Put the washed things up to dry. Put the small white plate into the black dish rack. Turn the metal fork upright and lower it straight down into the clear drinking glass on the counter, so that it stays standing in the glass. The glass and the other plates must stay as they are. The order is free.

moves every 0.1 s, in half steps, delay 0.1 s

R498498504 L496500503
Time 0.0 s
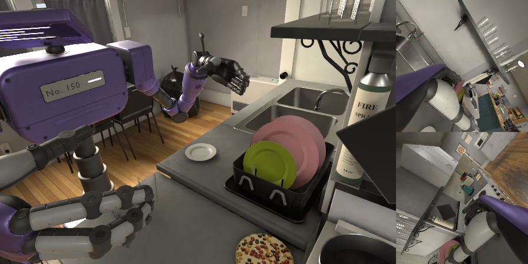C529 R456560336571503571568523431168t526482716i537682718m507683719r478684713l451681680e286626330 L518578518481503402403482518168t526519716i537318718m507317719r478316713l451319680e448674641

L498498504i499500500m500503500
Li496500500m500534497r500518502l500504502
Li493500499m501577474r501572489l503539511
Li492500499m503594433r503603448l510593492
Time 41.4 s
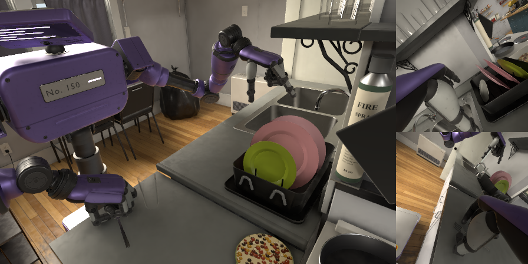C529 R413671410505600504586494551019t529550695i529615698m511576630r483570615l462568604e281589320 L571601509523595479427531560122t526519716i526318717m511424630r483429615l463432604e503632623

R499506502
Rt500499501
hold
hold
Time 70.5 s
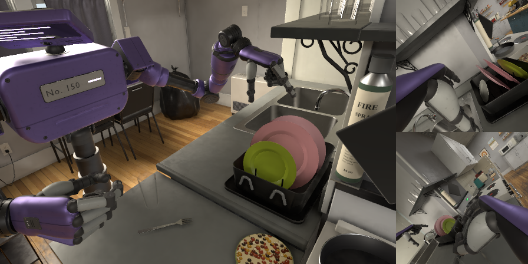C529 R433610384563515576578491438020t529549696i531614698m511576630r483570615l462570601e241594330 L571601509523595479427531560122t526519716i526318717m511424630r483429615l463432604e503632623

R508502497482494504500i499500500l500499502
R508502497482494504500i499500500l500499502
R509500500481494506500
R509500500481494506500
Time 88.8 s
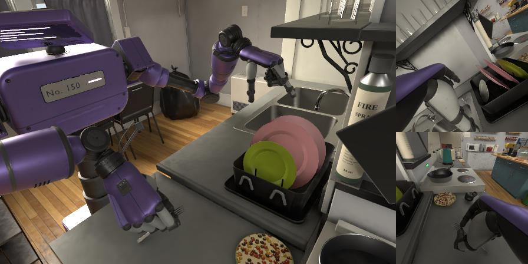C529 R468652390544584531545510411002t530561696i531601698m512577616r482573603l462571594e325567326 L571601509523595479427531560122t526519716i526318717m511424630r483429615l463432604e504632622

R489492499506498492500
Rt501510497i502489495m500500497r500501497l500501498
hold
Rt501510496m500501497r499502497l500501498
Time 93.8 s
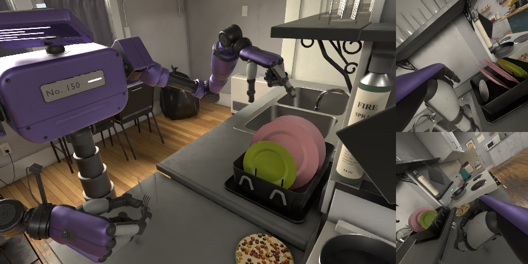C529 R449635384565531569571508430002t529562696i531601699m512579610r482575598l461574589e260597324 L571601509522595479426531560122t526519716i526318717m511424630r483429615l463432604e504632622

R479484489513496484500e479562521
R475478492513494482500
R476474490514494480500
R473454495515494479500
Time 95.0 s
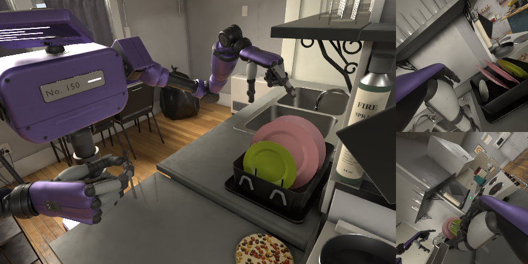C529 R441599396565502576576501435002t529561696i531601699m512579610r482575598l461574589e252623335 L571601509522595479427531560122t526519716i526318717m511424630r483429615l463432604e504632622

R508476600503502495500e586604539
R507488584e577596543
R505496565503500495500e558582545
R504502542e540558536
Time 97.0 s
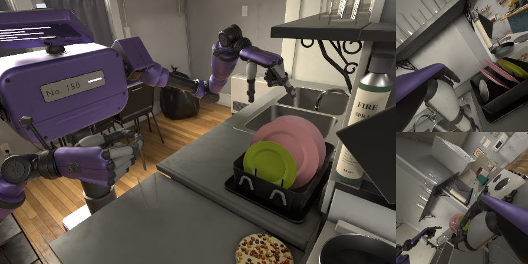C529 R443595422568500574574500432002t529561696i531601699m512579610r482575598l461574589e271656350 L571601509523595479426531560122t526519716i526318717m511424630r483429615l463432604e504632622

R501572498e478562565
R499580502e475566577
R496582503e476558575
R496582503e475538555
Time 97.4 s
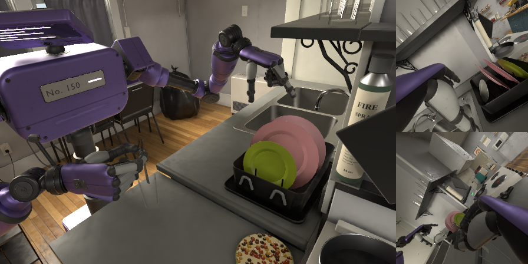C529 R444610420567500574574500433002t529561696i531601699m512579610r482575598l461574589e265667363 L572601509523595479426531560122t526519716i526318717m511424630r483429615l463432604e504632622

R498576504e479520532
R499560502e489516526
R499546502e499518524
R497536501e502510514
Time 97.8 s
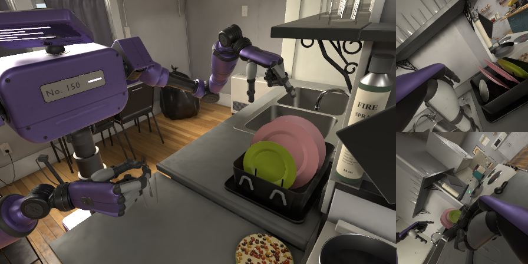C529 R444626420567499574574499433002t529561696i531601699m512579610r482575598l461574589e257674373 L572601509523595479426531560122t526519716i526318717m511424630r483429615l463432604e504632622

R498528504
R498516504
hold
hold
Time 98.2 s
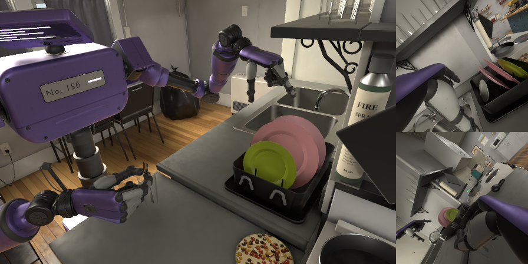C529 R444633421567499574574500433002t529561696i531601699m512579610r482575598l461574589e255675377 L571601509523595479426531560122t526519716i526318717m511424630r483429615l463432604e503632622

R497498501t501508497i502490494
Rt501503499i501496498
Rt500499500i500501500l500500501
Rt500498500i500502500l500500501
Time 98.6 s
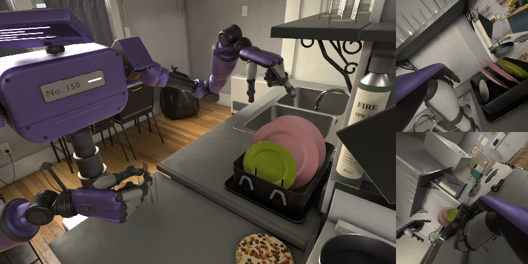C529 R444633420568500574574500432003t529561696i531601698m512579610r482575598l461574589e255675377 L571601509523595479426531560122t526519716i526318717m511424630r483429615l463432604e503632622

Rt500497500i500504500l501500500
Rt500494500i499507500m500499503r500499502l501499502
Rt499486501i498514500m500499510r500500506l500500504
Rt499486502i498515501m500496513r501497510l501498506
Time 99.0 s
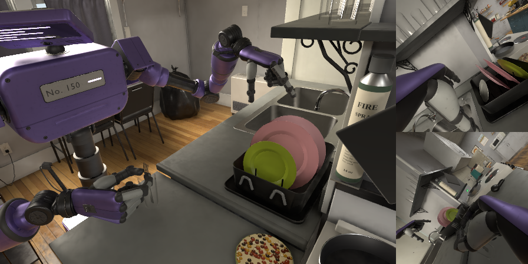C529 R444633420568500574574500432008t529558696i531605698m512579610r482575599l461573590e255675377 L571601509523595479426531560122t526519716i526318717m511424630r483429615l463432604e503632622

Rt499490501m499498513r500498505l502496510
Rm499499509r501495507l503496507
Rm499501506r500497506l501499503
Rr500499508l501500503
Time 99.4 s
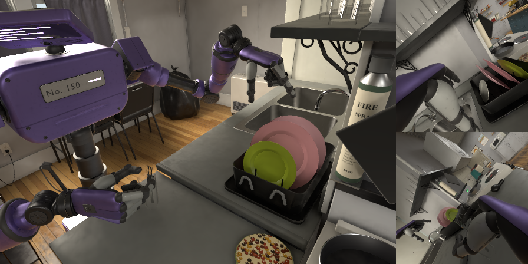C529 R444633420568500574574500432027t528544697i529620699m511576626r483572608l462569600e255675377 L571601509523595479426531560122t526519716i526318717m511424630r483429615l463432604e503632622

R497498501m500500502r500500504l500500503
R496498500r500501503
R494496499l501499502
R485494490
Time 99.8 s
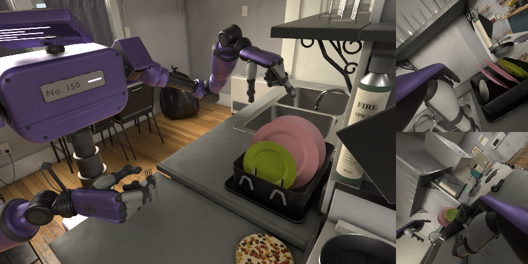C529 R444632420568500574574500432027t528544697i529620699m511576629r483570615l462569603e255675377 L571601509523595479426531560122t526519716i526318717m511424630r483429615l463432604e503632622

R474490480
R462486470
R454478466
R446466469
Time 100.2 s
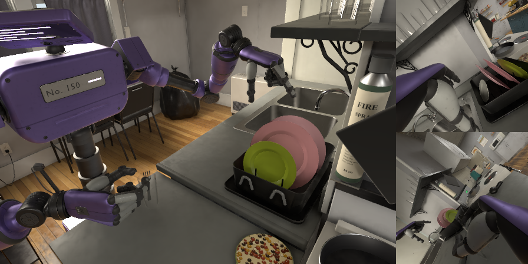C529 R439631416568500573573500432027t528544697i529620699m511576630r483570616l463568604e249670373 L571601509523595479427531560122t526519716i526318717m511424630r483429615l463432604e503632622

R440454468
R438450471
R443450476
R456460485
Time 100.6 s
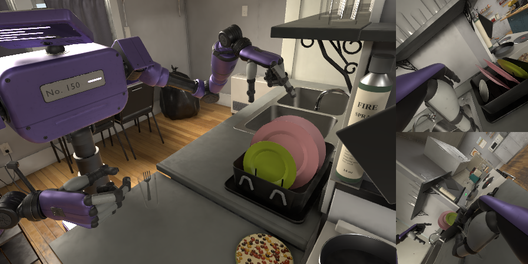C529 R427622408568501573573501432027t528544697i529620699m511576630r483570616l463568605e235657365 L571601509523595479427531560122t526519716i526318717m511424630r483429615l463432604e503632622

R470472492
R486486497
hold
hold
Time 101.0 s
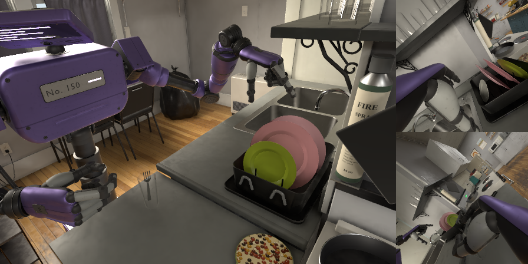C529 R420617405568501573573501432027t528544697i529620699m511576630r483570616l463568605e228647362 L571601509523595479426531560122t526519716i526318717m511424630r483429615l463432604e503632622

hold
hold
hold
hold
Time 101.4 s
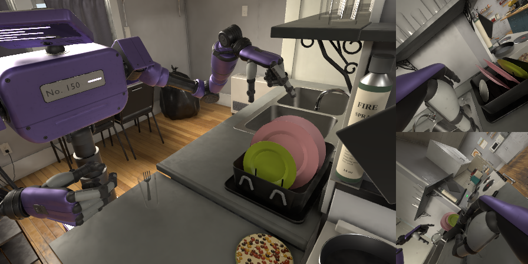C529 R420616405568500574574500432027t528544697i529620699m511576630r483570616l463568605e228647361 L571601509523595479426531560122t526519716i526318717m511424630r483429615l463432604e503632622

hold
hold
hold
hold
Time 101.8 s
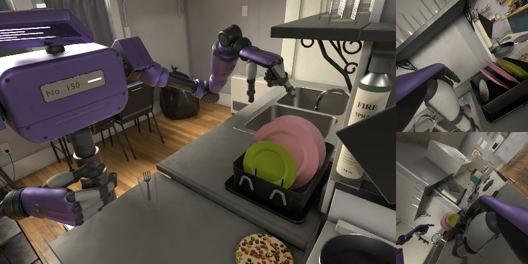C529 R420616405568500574574500432027t528544697i529620699m511576630r483570616l463568605e228647361 L571601509523595479426531560122t526519716i526318717m511424630r483429615l463432604e503632622

hold
hold
hold
hold
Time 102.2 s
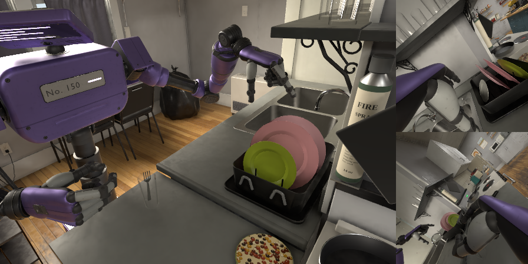C529 R420616405568500574574500432027t528544697i529620699m511576630r483570616l463568605e228647361 L571601509523595479426531560122t526519716i526318717m511424630r483429615l463432604e503632622

hold
hold
hold
hold
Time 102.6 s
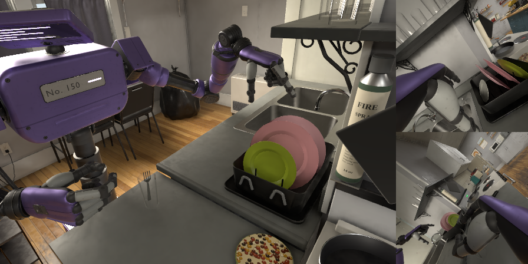C529 R420616405568500574574500432027t528544697i529620699m511576630r483570616l463568605e228647361 L571601509523595479426531560122t526519716i526318717m511424630r483429615l463432604e503632622

hold
hold
hold
hold
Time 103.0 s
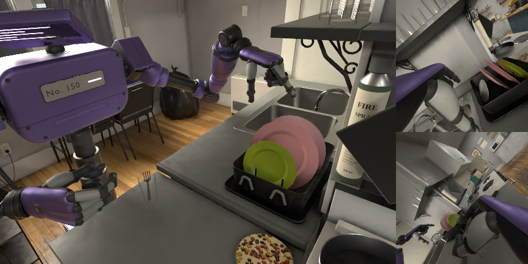C529 R420616405568500574574500432027t528544697i529620699m511576630r483570616l463568605e228647361 L571601509523595479426531560122t526519716i526318717m511424630r483429615l463432604e503632622

hold
hold
hold
hold
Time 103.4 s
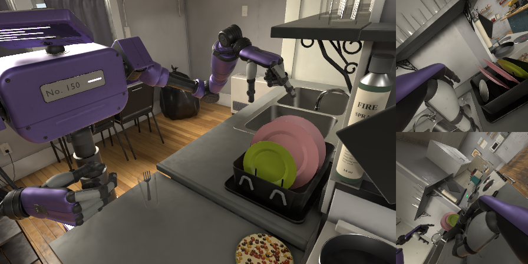C529 R420616405568500574574500432027t528544697i529620699m511576630r483570616l463568605e228647361 L571601509523595479426531560122t526519716i526318717m511424630r483429615l463432604e503632622

hold
hold
hold
hold
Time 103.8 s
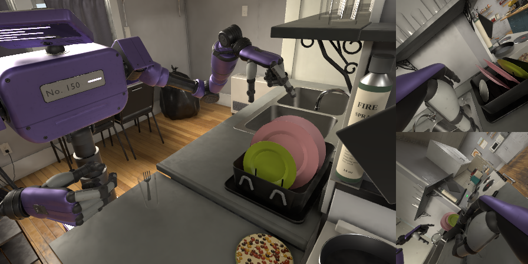C529 R420616405568500574574500432027t528544697i529620699m511576630r483570616l463568605e228647361 L571601509523595479426531560122t526519716i526318717m511424630r483429615l463432604e503632622

hold
hold
hold
hold
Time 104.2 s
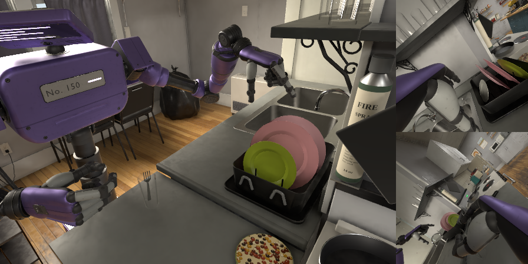C529 R420616405568500574574500432027t528544697i529620699m511576630r483570616l463568605e228647361 L571601509523595479426531560122t526519716i526318717m511424630r483429615l463432604e503632622

hold
hold
hold
hold
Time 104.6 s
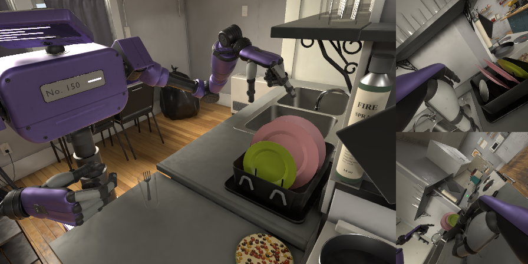C529 R420616405568500574574500432027t528544697i529620699m511576630r483570616l463568605e228647361 L571601509523595479426531560122t526519716i526318717m511424630r483429615l463432604e503632622

hold
hold
hold
hold
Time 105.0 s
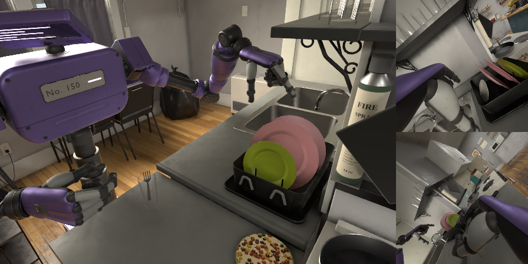C529 R420616405568500574574500432027t528544697i529620699m511576630r483570616l463568605e228647361 L571601509523595479426531560122t526519716i526318717m511424630r483429615l463432604e503632622

hold
hold
hold
hold
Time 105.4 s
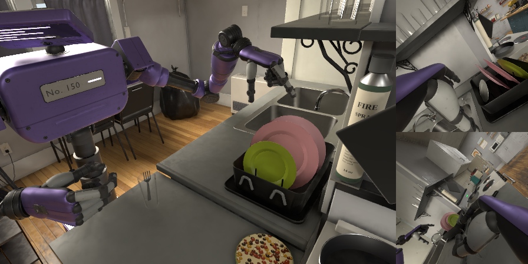C529 R420616405568500574574500432027t528544697i529620699m511576630r483570616l463568605e228647361 L571601509523595479426531560122t526519716i526318717m511424630r483429615l463432604e503632622

hold
hold
hold
hold
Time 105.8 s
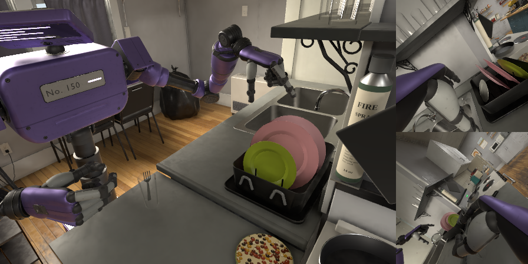C529 R420616405568500574574500432027t528544697i529620699m511576630r483570616l463568605e228647361 L571601509523595479426531560122t526519716i526318717m511424630r483429615l463432604e503632622

done
